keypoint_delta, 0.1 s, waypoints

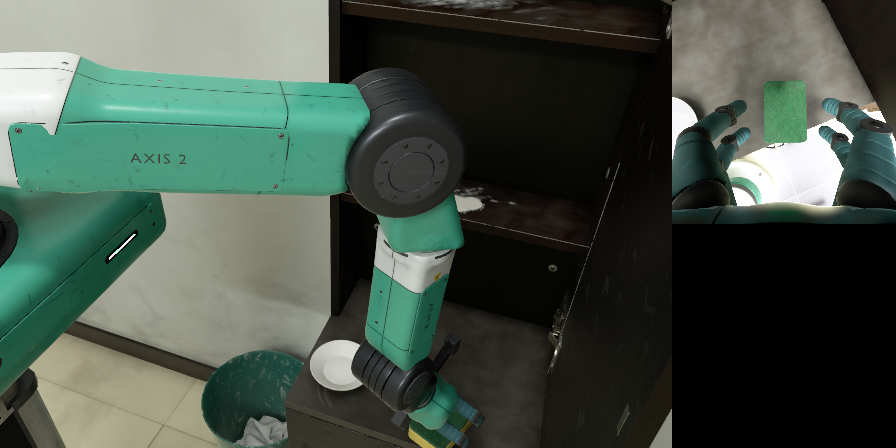R 155 768 539, 35 85 38, 74 0 -68, 84, tips 18 -49 147, 18 51 146, -18 51 146, -18 -51 146. Camera 1394, 0 61 79, 100 0 0

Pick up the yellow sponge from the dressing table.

R507537506504500498497500503t500499500i500495501m500495501r500505501
